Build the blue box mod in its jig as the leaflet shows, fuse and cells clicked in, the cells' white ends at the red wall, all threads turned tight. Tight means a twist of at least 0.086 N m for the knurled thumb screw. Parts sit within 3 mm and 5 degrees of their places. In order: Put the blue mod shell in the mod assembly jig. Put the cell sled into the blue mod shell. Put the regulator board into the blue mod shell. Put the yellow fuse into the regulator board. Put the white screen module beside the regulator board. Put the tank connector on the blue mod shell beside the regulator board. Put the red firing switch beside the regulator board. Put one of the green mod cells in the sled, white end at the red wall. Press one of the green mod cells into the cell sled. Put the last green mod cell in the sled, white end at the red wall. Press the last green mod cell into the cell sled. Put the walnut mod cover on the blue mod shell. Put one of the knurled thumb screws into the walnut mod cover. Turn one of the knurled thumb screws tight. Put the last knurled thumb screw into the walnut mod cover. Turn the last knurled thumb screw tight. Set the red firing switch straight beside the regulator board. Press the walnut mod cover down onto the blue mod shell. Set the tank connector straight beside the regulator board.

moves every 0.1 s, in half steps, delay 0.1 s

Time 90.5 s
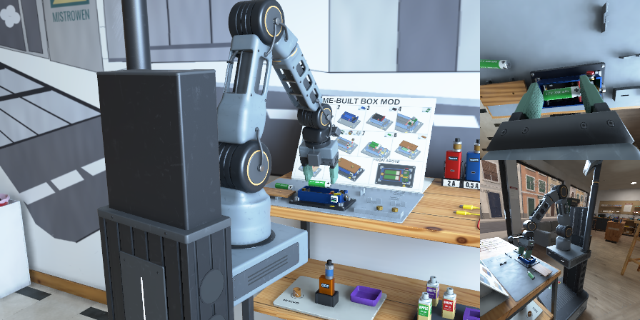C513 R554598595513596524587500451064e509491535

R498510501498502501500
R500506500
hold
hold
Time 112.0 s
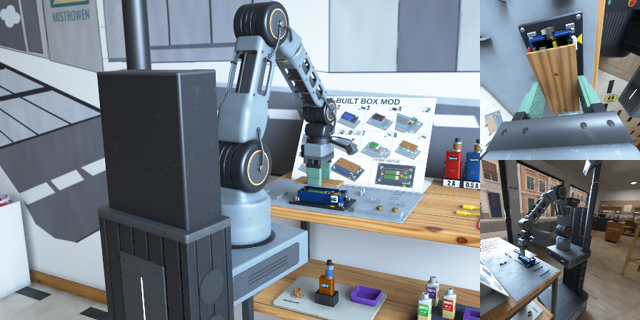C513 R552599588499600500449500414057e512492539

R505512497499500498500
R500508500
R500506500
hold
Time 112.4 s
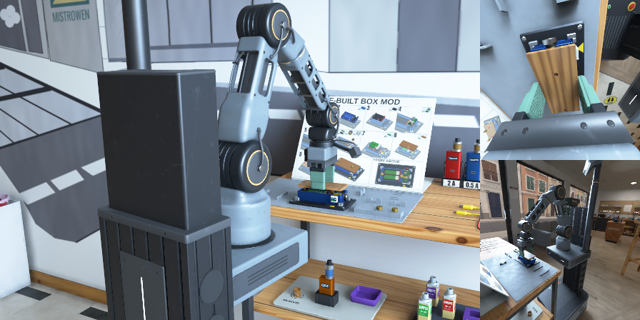C513 R553601588500600500450500414057e514493540

hold
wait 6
R499502503501500502500
R499506503
R500510500
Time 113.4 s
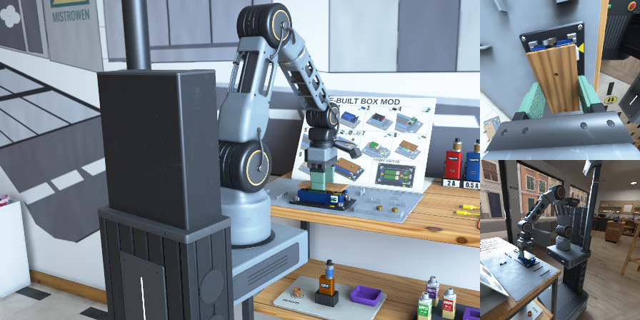C513 R553601588499600500449500414057e514493540

R499510498
R500508500
R501506502
hold
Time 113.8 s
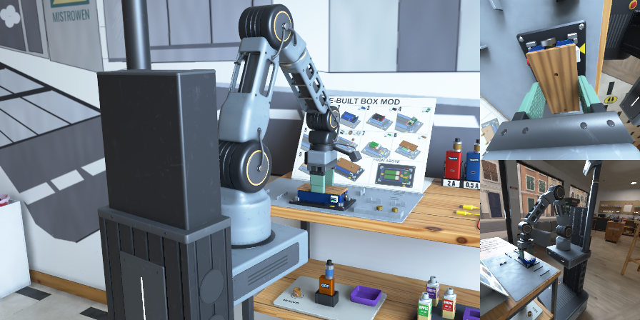C513 R553603588499600500449499414057e515494541

hold
R500500500500500500511
hold
hold
hold
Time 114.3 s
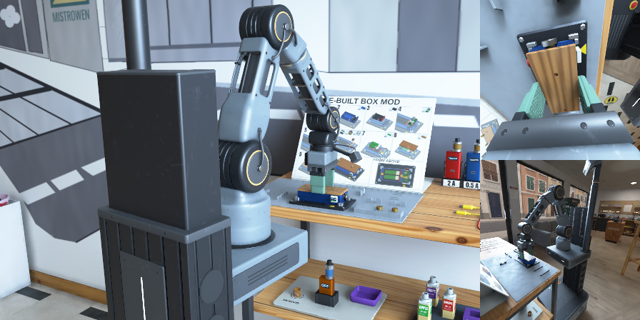C513 R553603588499600500449500414060e515494541

hold
hold
R500494500
R499488498
R505474494
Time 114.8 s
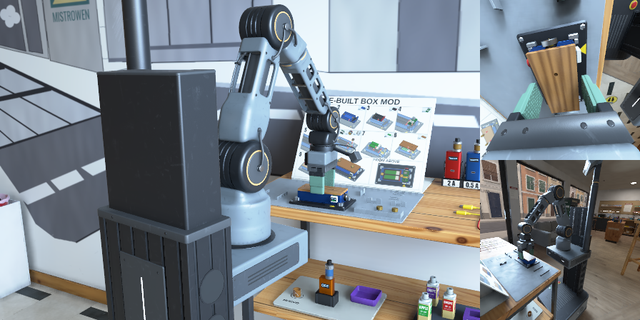C513 R553603588499600500449499414068e515494541

R515466487500500500460
R538474471500500500460
R560488453500500500460
R579496438
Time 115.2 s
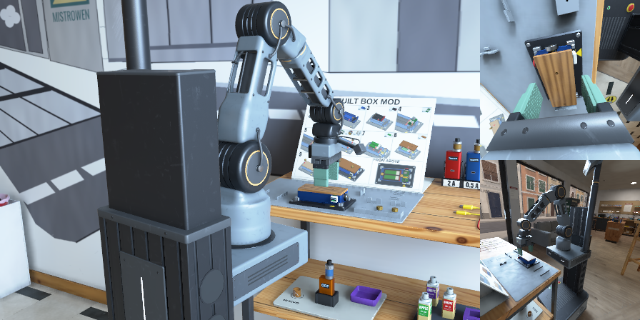C513 R557597585499600500449500414068e514492537

R589498428500500500460
R594500425
R596502424499502498500
R589502428
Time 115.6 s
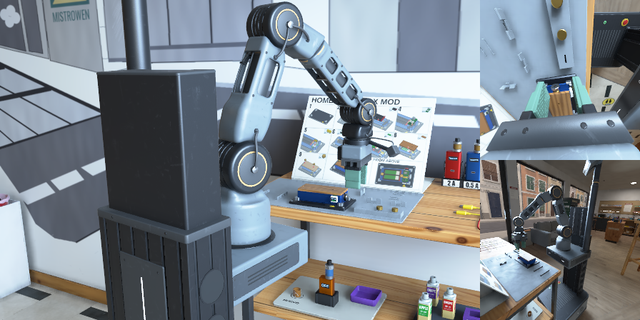C513 R575597570498600501449500414037e520494534

R581504434
R559516455
R535528473
R516532489
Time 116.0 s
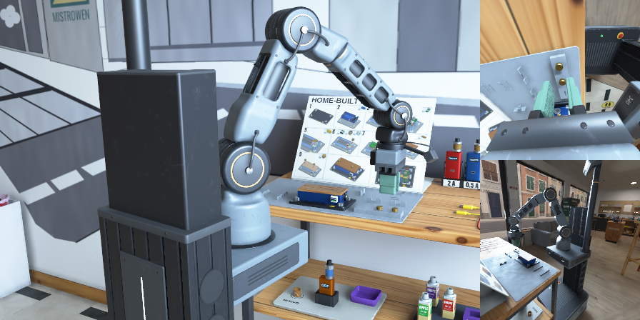C513 R592598557499600501449500414024e530497532

R507530495
R502524499
R500516500
R498508501
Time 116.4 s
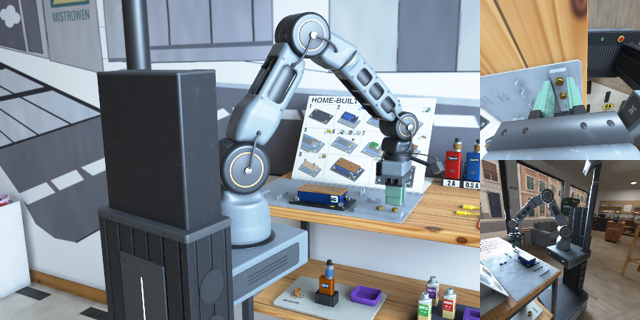C513 R594605555499600500449500414024e534499533

R498504501
R500502500
hold
hold
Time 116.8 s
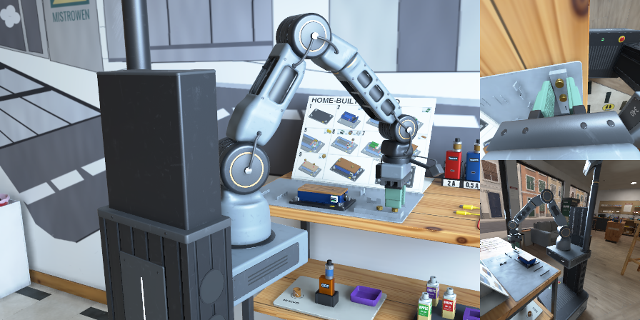C513 R594606555499600500449500414024e535500533

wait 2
R500508500
R501518502
R501520502
R501512502
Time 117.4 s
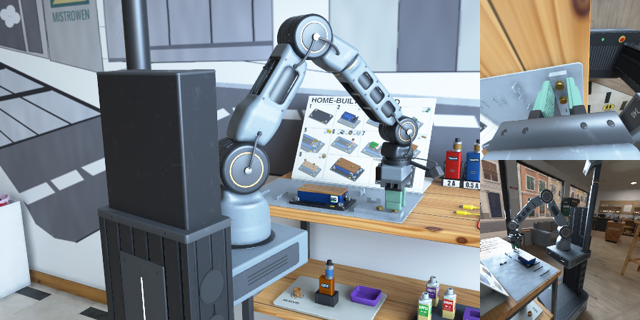C513 R594608555499600500449500414024e536500533

R500506500
hold
hold
R499500498497498499484
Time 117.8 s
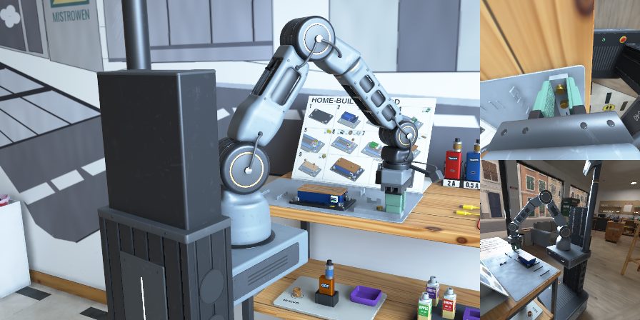C513 R594609556499600500449500414024e537501534

hold
R500500500500500500500
hold
hold
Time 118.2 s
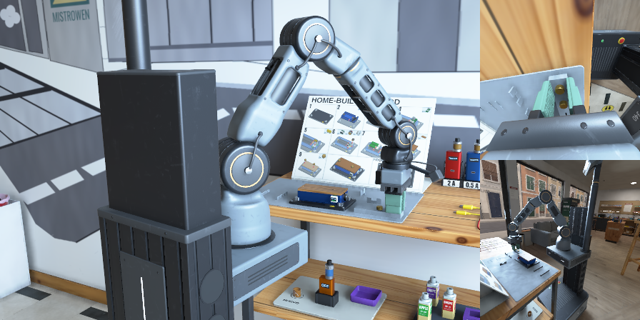C513 R594609555499600499449499414024e537501534

hold
hold
hold
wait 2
R500494500
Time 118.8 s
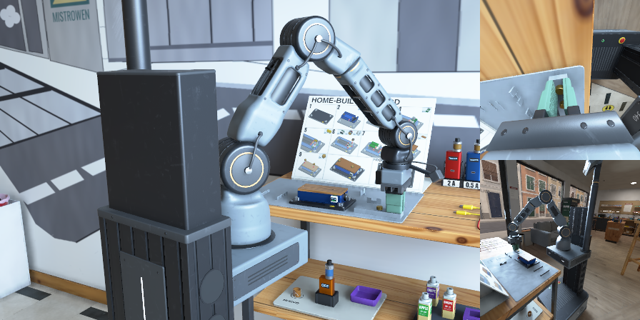C513 R594609555499600500449499414014e537501534

R498484501
R498464501
R495446503
R481442515
